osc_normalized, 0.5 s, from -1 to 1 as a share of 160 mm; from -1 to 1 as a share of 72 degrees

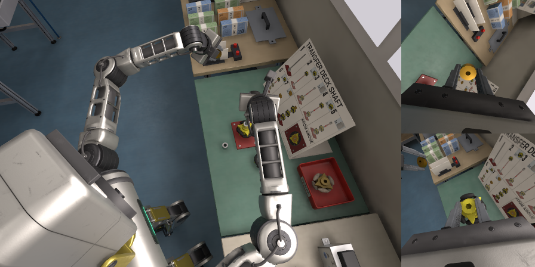R 578 184 328, 44 58 -68, 79 -61 0, 31. L 584 443 308, 57 23 -79, 79 13 60, 35. Base. Camera 237 -134 958, 16 42 -89, 86 -50 -8

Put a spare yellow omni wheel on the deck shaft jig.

[0.031, 0.100, -0.092, -0.003, 0.001, 0.166, 0.62, 0.000, 0.000, 0.000, 0.000, 0.000, 0.000, 0.55, 0.000, 0.000, 0.000]
